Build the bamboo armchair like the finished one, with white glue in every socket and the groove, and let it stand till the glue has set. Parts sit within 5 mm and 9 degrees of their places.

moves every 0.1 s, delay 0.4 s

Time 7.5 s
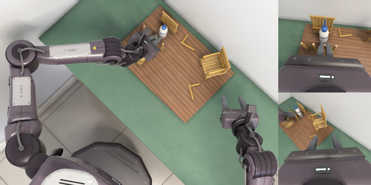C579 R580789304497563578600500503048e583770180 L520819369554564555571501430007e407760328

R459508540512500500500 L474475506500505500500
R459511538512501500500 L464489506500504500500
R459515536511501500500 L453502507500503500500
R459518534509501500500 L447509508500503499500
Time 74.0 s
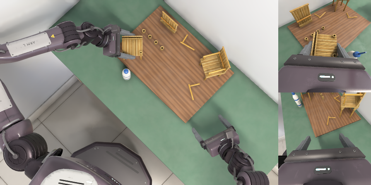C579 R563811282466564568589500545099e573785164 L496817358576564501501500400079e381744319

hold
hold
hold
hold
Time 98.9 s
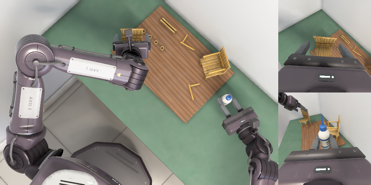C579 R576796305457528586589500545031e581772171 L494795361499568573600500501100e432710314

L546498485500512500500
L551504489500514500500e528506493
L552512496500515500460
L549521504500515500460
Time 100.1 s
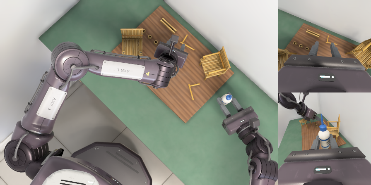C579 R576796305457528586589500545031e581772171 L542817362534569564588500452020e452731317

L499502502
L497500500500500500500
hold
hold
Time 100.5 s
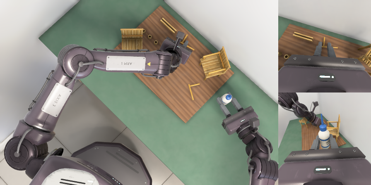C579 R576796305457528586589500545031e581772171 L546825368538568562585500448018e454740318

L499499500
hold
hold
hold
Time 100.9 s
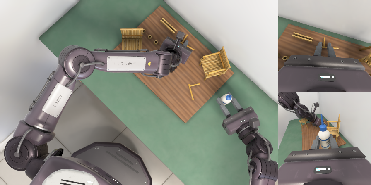C579 R576796305457528586589500545031e581772171 L546825368538568562585500448018e454740319

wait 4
L501503504
L503507508e505514499
L503509509e504518500
L503508508e505516499
L501504504e505510499
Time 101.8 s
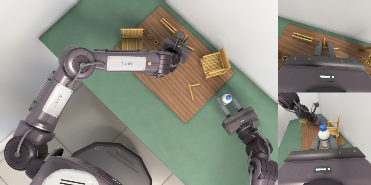C579 R576796305457528586589500545031e581772171 L547827369538568562585500448018e454741318

hold
hold
L499499500500500500482
hold
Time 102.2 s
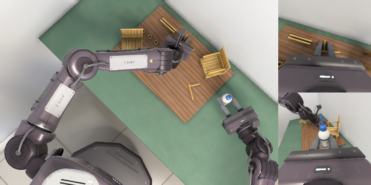C579 R576796305457528586589500545031e581772171 L549830372538568562585500448018e455746318

hold
hold
L498499499
hold
hold
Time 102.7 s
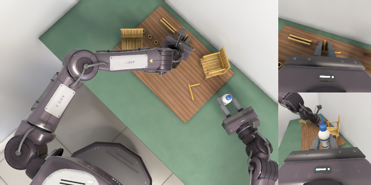C579 R576796305457528586589500545031e581772171 L549830372538568562585500448018e455746318

hold
L498495500
L497488499499500499500
L493481497496497495500
L486478495492493489500
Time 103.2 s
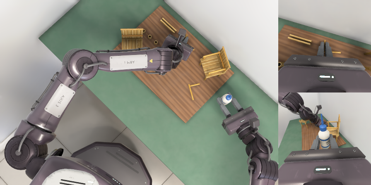C579 R576796305457528586589500545031e581772171 L549830372538568562585500448005e455746318

L478475492487489483500
L472470489482486479500
L469466488478484478500
L469467488476483479500
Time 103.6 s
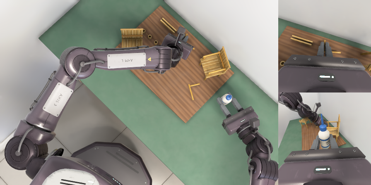C579 R576796305457528586589500545031e581772171 L546823371541569560587490452005e449742322

L468470487475482480500e453501505
L467473486473481480500e451502501
L468478487474481482500
L470483489476483486500
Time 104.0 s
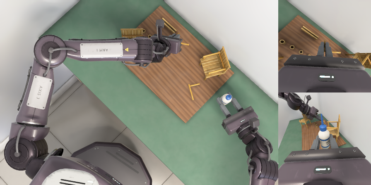C579 R575796305457528586589500545031e581772171 L533809366550571549586451483005e425740328

L473488490477485489500
L475491490478486490500
L473493489477484490500
L468495487472481490500
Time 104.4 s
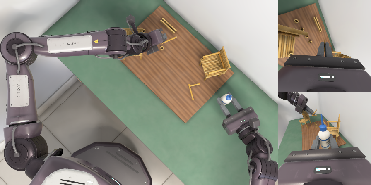C579 R576796305457528586589500545031e581772171 L520799361558573537568432528005e405742327

L464498485469479491500
L462502485467478493500
L463505486468478495500e472506487
L465509486469479497500e476505487
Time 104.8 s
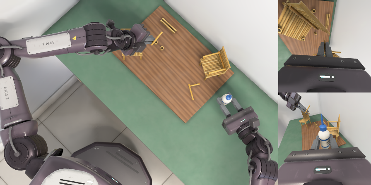C579 R576796305457528586589500545031e581772171 L509796357561574526549438561005e391745324

L470510488473482498500e481504488
L477511493480486500500
L486512499488491501500
L494514504
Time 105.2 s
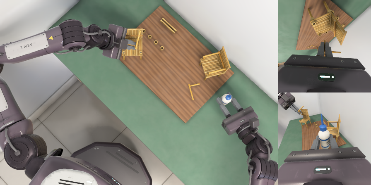C579 R575796305457528586589500545031e581772171 L493797350563577510517474595005e378748317

L498512505
L499506503
hold
hold
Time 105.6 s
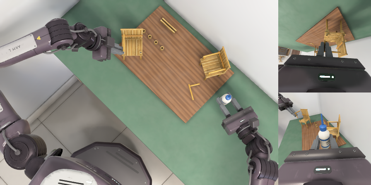C579 R575796305457528586589500545031e581772171 L485803349562578501499500600005e374750315

hold
L500499499
hold
L501499498
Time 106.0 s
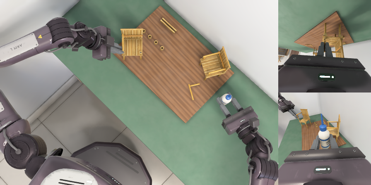C579 R575796305457528586589500545031e581772171 L485805350562578501499499600005e374750315

hold
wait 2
L500500501499500503500
L499500501499500506500
L499500500500500505500
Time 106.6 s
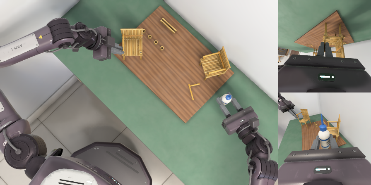C579 R576796305457528586589500545031e581772171 L485805350562578501499499600005e374750315

hold
hold
hold
hold
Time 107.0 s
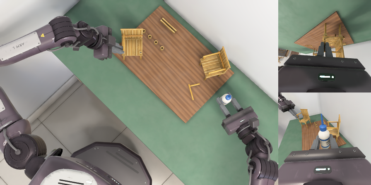C579 R576796305457528586589500545031e581772171 L485806350557582501499500600005e377749317

L500502500500500501500
L499506500
L499508499500501501500
L499507499
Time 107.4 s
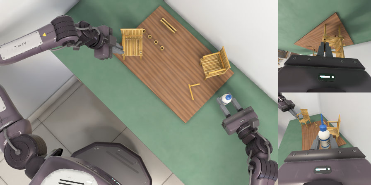C579 R575796305457528586589500545031e581772171 L485806350557582501499500600005e377749317

hold
hold
hold
hold
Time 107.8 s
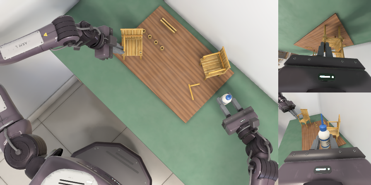C579 R575796305457528586589500545031e581772171 L485807350557582501500500600005e378750318

L500501499
L502501499
L503500499
L503500500
L503498500
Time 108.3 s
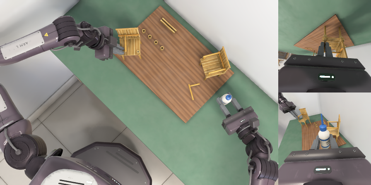C579 R576796305457528586589500545031e581772171 L485808350556583500500500600005e378750318

L502496499
L502494499500500497500
L501494499500500494500
L499497500500501489500
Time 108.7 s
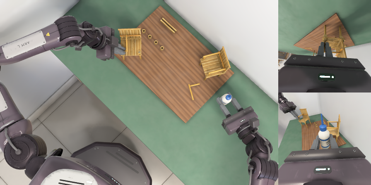C579 R576796305457528586589500545031e581772171 L487808350556583500500500600005e380750319

L498498500500502484500
L496498499499502481500
L496498499499501481500
L496498500499501484500
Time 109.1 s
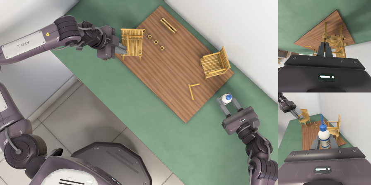C579 R576796305457528586589500545031e581772171 L488807350563577500500500600005e376751317

L497498500500501488500
L498499500500501494500
hold
hold
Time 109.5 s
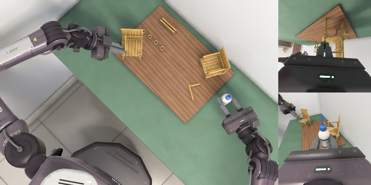C579 R575796305457528586589500545031e581772171 L486806350580560498502501600005e367754309

hold
L500501498500502500500
L499502497501504499500
hold
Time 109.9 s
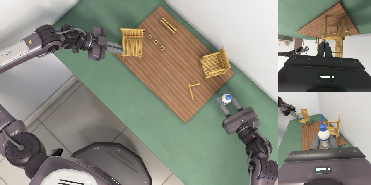C579 R575796305457528586589500545031e581772171 L486806351584554496504501600005e365755308

hold
hold
L499500500
L499500500500501501500
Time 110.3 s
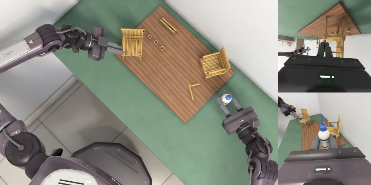C579 R575796305457528586589500545031e581772171 L486807350585553494507500600005e366755308

L499502500
L500504500
L500506499
L499506499
L500503499
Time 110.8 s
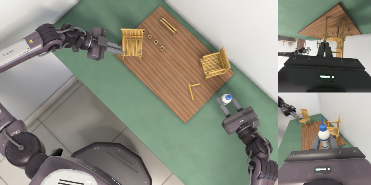C579 R575796305457528586589500545031e581772171 L485808351584554493508500600005e366755309

hold
hold
L499500499500500500513
hold
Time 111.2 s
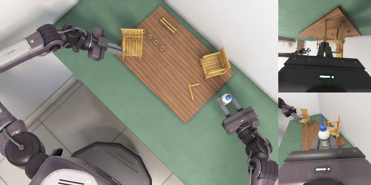C579 R575796305457528586589500545031e581772171 L486809350584554493508500600005e367755309

hold
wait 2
L500499499
hold
hold
